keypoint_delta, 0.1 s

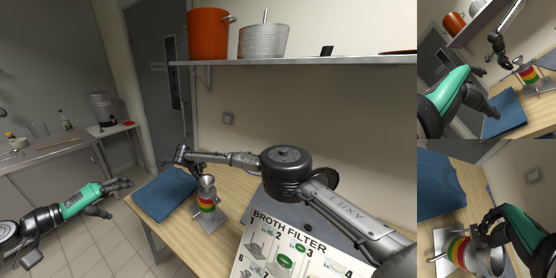R -46 471 518, 29 96 -2, 9 -1 100, 20, tips 15 29 124, 24 67 125, 6 63 126, -10 43 56, -22 42 51. L -302 399 323, 41 74 53, -46 67 -58, 96, tips 15 12 123, 24 -105 124, 6 -106 125, -10 -40 66, -21 -39 60. Base. Camera 684, 0 46 89, 100 0 0

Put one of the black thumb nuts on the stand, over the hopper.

R502506499498500514495500485t502513497i499492498m500495498r500500500l500500500 L500500500t500500500i499500500m500500500r500500500l500500500 B500500500
